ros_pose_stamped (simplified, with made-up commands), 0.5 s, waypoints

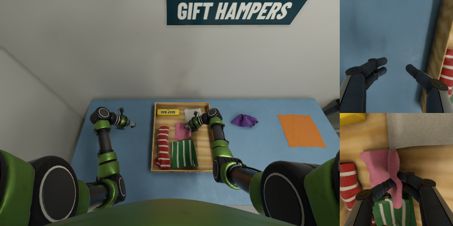R 499 -138 51, 0 27 -96, 0 -96 -27, 0, tips 0 -8 143, 12 8 145, -12 9 145. L 474 272 153, 18 0 -98, 2 -100 1, 39, tips 0 29 146, 12 -27 147, -12 -27 147. Base. Head 0 60. Camera 100 0 989, 49 0 -87, 0 -100 0
right_pose: {position: {x: 0.4986, y: -0.1378, z: 0.0509}, orientation: {x: -0.991, y: -0.001, z: -0.001, w: 0.134}}
right_gripper: {position: 0.0000}
right_thumb: {thumb_x: 0.0000, thumb_y: -0.0075, thumb_z: 0.1427}
right_index: {index_x: 0.0115, index_y: 0.0082, index_z: 0.1448}
right_middle: {middle_x: -0.0115, middle_y: 0.0092, middle_z: 0.1452}
left_pose: {position: {x: 0.4744, y: 0.2723, z: 0.1525}, orientation: {x: 0.996, y: 0.011, z: 0.090, w: 0.002}}
left_gripper: {position: 0.0389}
left_thumb: {thumb_x: 0.0000, thumb_y: 0.0286, thumb_z: 0.1456}
left_index: {index_x: 0.0115, index_y: -0.0272, index_z: 0.1467}
left_middle: {middle_x: -0.0115, middle_y: -0.0274, middle_z: 0.1469}
base: {forward: 0.0000, left: 0.0000, turn_left: 0.000}
head: {pan: -0.001, tilt: 1.052}

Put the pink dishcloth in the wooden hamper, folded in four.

right_pose: {position: {x: 0.4981, y: -0.1568, z: 0.0371}, orientation: {x: -0.985, y: -0.001, z: 0.000, w: 0.175}}
right_gripper: {position: 0.0003}
right_thumb: {thumb_x: 0.0000, thumb_y: -0.0006, thumb_z: 0.1397}
right_index: {index_x: 0.0115, index_y: 0.0030, index_z: 0.1426}
right_middle: {middle_x: -0.0115, middle_y: 0.0034, middle_z: 0.1427}
left_gripper: {position: 0.0391}
left_thumb: {thumb_x: 0.0000, thumb_y: 0.0283, thumb_z: 0.1455}
left_index: {index_x: 0.0115, index_y: -0.0270, index_z: 0.1466}
left_middle: {middle_x: -0.0115, middle_y: -0.0272, middle_z: 0.1468}
base: {forward: -0.0001, left: -0.0002, turn_left: 0.000}
head: {pan: -0.002, tilt: 1.051}
